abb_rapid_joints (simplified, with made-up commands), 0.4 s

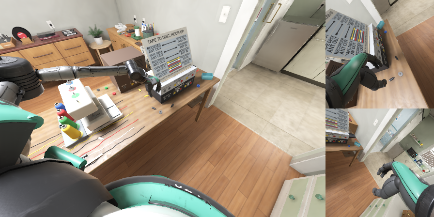R joints 93 113 -47 128 103 -81 20, 314 -398 544, 14 -1 -99, 99 0 14, 44, tips 16 17 125, 24 76 125, 6 76 125, -10 40 66, -21 39 59. L joints 84 63 -99 101 63 -42 32, 535 249 197, -1 0 -100, -96 30 1, 43, tips 15 -18 124, 23 -76 126, 7 -75 126, -10 -40 66, -21 -39 59. Torso joints 331. Base. Head 20 48. Camera 93 27 643, 59 23 -77, 34 -94 -2
T_ROB_R: MoveAbsJ [92.7,113.3,-46.7,128.2,103.2,-80.6,19.9], v10, fine, tool0;
T_ROB_R: g_MoveTo 43.6;
T_ROB_R: Set_thumb [15.5,17.5,124.5];
T_ROB_R: Set_index [24.2,76.2,125.2];
T_ROB_R: Set_middle [6.5,76.0,124.7];
T_ROB_R: Set_ring [-10.2,40.4,66.1];
T_ROB_R: Set_little [-21.1,39.1,59.3];
T_ROB_L: MoveAbsJ [83.8,63.2,-98.7,100.9,63.3,-41.7,32.5], v10, fine, tool0;
T_ROB_L: g_MoveTo 42.7;
T_ROB_L: Set_thumb [14.8,-17.9,124.4];
T_ROB_L: Set_index [23.4,-75.7,125.5];
T_ROB_L: Set_middle [6.6,-75.3,125.6];
T_ROB_L: Set_ring [-9.7,-40.1,65.9];
T_ROB_L: Set_little [-21.1,-39.2,59.3];
Set_torso [330.8];
Set_base [0.0,0.0,0.0];
Set_head [20.0,48.0];

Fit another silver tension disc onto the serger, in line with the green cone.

T_ROB_R: g_MoveTo 44.0;
T_ROB_R: Set_thumb [15.5,17.3,124.5];
T_ROB_R: Set_index [24.2,76.3,125.2];
T_ROB_R: Set_middle [6.4,75.5,124.7];
T_ROB_R: Set_ring [-10.3,40.5,65.4];
T_ROB_R: Set_little [-20.6,38.9,59.1];
T_ROB_L: MoveAbsJ [78.6,56.1,-99.2,95.0,57.4,-37.4,36.2], v150, fine, tool0;
T_ROB_L: g_MoveTo 42.8;
T_ROB_L: Set_thumb [14.5,-18.5,124.4];
T_ROB_L: Set_middle [6.6,-74.9,125.6];
T_ROB_L: Set_ring [-9.8,-40.1,65.4];
T_ROB_L: Set_little [-20.9,-39.2,59.4];
